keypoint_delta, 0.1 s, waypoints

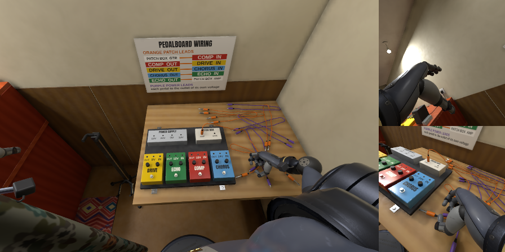R 283 700 324, -44 89 -13, -28 0 96, 13, tips 17 27 106, 17 67 108, 6 43 74, -10 41 66, -21 39 60. L -448 312 243, -34 50 80, 20 87 -46, 96, tips 15 12 123, 21 -106 124, 4 -106 125, -13 -107 122, -28 -104 102. Base. Head -23 51. Camera 748, 0 77 63, 100 0 0

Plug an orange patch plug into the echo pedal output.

R487519494497498502497498502t500500500i500500500m500500500l500500500 L500500500
